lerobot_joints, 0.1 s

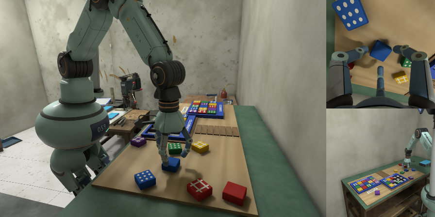R joints 25 40 95 5 39 -113, 469 -227 58, -1 0 -100, 10 100 0, 65, tips 0 -40 146, 36 20 147, -35 20 147. Torso joints 284. Base. Camera 600 -721 366, -27 92 -29, 96 27 -5
{"j1.pos": 24.8, "j2.pos": 40.5, "j3.pos": 94.6, "j4.pos": 4.9, "j5.pos": 38.7, "j6.pos": -113.0, "grip.pos": 46, "thumb_x.pos": 0.0, "thumb_y.pos": -40.4, "thumb_z.pos": 146.3, "index_x.pos": 35.5, "index_y.pos": 20.3, "index_z.pos": 146.5, "middle_x.pos": -35.3, "middle_y.pos": 20.0, "middle_z.pos": 146.7, "t1.pos": 284.0, "forward.pos": 0.0, "left.pos": 0.0, "turn_left.pos": 0.0}

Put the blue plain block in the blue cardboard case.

{"j1.pos": 24.7, "j2.pos": 41.7, "j3.pos": 94.2, "j4.pos": 5.0, "j5.pos": 37.9, "j6.pos": -113.1, "grip.pos": 46, "thumb_x.pos": 0.0, "thumb_y.pos": -40.4, "thumb_z.pos": 146.3, "index_x.pos": 35.5, "index_y.pos": 20.1, "index_z.pos": 146.5, "middle_x.pos": -35.4, "middle_y.pos": 20.3, "middle_z.pos": 146.7, "t1.pos": 284.0, "forward.pos": 0.0, "left.pos": 0.0, "turn_left.pos": 0.0}
